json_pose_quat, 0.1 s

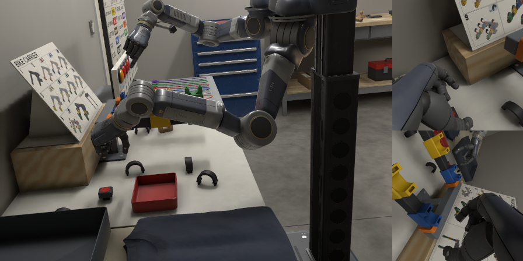R 580 -190 295, 50 -1 -87, 1 100 0, 33, tips 15 14 124, 15 79 125, 6 44 74, -10 40 66, -22 39 60. L 616 276 136, 1 -44 -90, -99 13 -7, 37, tips 15 -11 124, 15 -82 126, 7 -44 74, -10 -40 66, -21 -39 60. Base. Camera 396 1360 560, -2 -94 -34, -100 5 -8
{"right": {"position": [0.580, -0.190, 0.295], "rotation": [0.260, 0.005, 0.966, -0.004], "gripper": 0.033, "thumb": [0.015, 0.014, 0.124], "index": [0.015, 0.079, 0.125], "middle": [0.006, 0.044, 0.074], "ring": [-0.010, 0.040, 0.066], "little": [-0.022, 0.039, 0.060]}, "left": {"position": [0.616, 0.276, 0.136], "rotation": [0.144, 0.637, -0.738, 0.171], "gripper": 0.037, "thumb": [0.015, -0.011, 0.124], "index": [0.015, -0.082, 0.126], "middle": [0.007, -0.044, 0.074], "ring": [-0.010, -0.040, 0.066], "little": [-0.021, -0.039, 0.060]}, "base": [0.000, 0.000, 0.000]}

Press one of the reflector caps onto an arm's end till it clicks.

{"right": {"middle": [0.006, 0.043, 0.073], "little": [-0.021, 0.039, 0.060]}, "left": {"position": [0.634, 0.315, 0.104], "rotation": [0.165, 0.675, -0.696, 0.180], "thumb": [0.015, -0.012, 0.124], "ring": [-0.010, -0.040, 0.067]}}
